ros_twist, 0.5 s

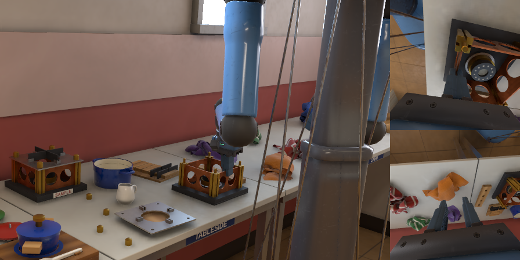R 417 -211 229, 32 28 -91, -67 74 0, 34. L 297 139 93, 10 -14 -98, 82 57 0, 3. Base. Camera -1261 707 613, 94 -27 -23, -26 -96 7

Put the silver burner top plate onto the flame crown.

right_twist: {linear: {x: 0.000, y: 0.000, z: 0.000}, angular: {x: 0.00, y: 0.00, z: 0.00}}
right_gripper: {position: 0.034}
left_twist: {linear: {x: 0.000, y: 0.000, z: 0.009}, angular: {x: 0.00, y: 0.00, z: 0.00}}
left_gripper: {position: 0.016}
cmd_vel: {linear: {x: 0.000, y: 0.000}, angular: {z: 0.000}}
